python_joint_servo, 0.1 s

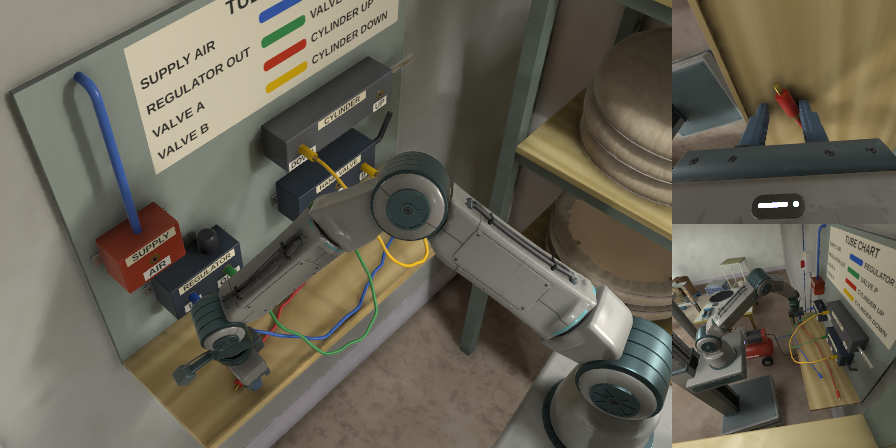R joints -7 55 30 88 -44 55 -21, 584 218 15, 3 -19 -98, 98 -20 7, 36. Torso joints 509. Base. Camera 52 673 1179, 39 -53 -75, -81 -59 -1
arm.servo_j([-0.126, 0.958, 0.525, 1.531, -0.776, 0.954, -0.363])
arm.gripper.move(0.036)
torso.move(0.509)
base.move(0.000, 0.000, 0.000)

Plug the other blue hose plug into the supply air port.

arm.servo_j([-0.125, 0.959, 0.525, 1.529, -0.776, 0.952, -0.362])
